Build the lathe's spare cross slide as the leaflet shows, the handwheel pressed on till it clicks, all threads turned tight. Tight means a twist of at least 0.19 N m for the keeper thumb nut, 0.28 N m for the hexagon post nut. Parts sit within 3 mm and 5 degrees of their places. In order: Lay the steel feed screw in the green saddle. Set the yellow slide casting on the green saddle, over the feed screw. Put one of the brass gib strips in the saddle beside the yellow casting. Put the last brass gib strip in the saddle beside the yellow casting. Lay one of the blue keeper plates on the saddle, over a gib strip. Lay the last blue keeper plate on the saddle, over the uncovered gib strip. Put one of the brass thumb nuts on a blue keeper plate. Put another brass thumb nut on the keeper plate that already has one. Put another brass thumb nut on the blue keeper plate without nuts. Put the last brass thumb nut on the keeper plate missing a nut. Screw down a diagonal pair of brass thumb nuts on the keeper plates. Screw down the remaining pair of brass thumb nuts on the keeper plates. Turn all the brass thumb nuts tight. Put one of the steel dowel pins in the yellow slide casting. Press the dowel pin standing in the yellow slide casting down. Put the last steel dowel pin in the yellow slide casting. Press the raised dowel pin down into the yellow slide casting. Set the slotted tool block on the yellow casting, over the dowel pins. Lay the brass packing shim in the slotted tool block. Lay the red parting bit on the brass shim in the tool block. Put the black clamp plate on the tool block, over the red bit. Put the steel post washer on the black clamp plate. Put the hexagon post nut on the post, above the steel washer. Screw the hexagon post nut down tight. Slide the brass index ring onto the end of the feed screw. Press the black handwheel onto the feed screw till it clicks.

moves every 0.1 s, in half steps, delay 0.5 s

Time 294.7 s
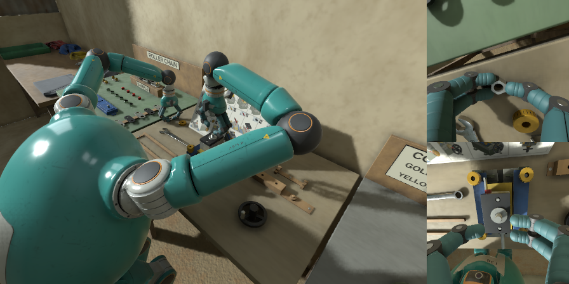C537 R500606411498599510571509430032t500474629i512524631m488524631e544564346 L442652499495600497590505543012t500518629i512489631m488488631e375572488

R553532400496514501500 L505478494500496500500
R553542402494516499500 L511470485500490500500
R552548405494516499500 L523462464501480502500
R552550405494516499500 L537458439503464500500
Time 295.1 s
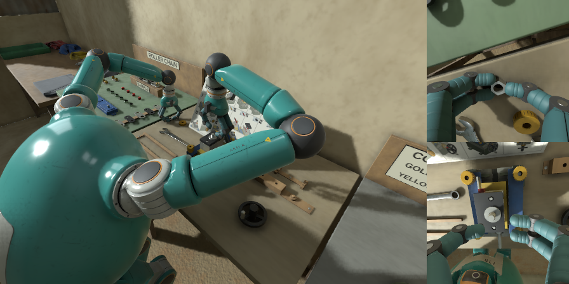C537 R501606408498600510570508429032t500474629i512524631m488524631e545565341 L442652499495600497590506543011t500517628i512489630m488488630e375572488

R554550404494514499500 L550454419503454500500
R552550405494514499500 L555452409503448500500e552464490
R547546414494514499500 L556452407503446500500e558458485
R539538427496512501500 L556452407503444500500
